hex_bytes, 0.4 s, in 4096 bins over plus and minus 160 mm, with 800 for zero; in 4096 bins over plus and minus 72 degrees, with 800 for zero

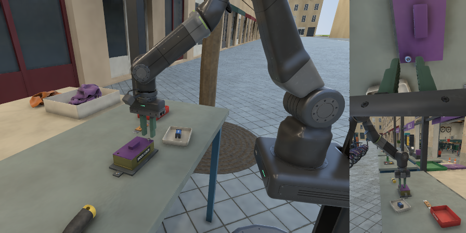R -90 321 636, 0 100 0, -91 0 42, 23. Base. Camera 404, 0 38 93, 100 0 0

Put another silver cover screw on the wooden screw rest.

8048048C7800800800CAF800800800
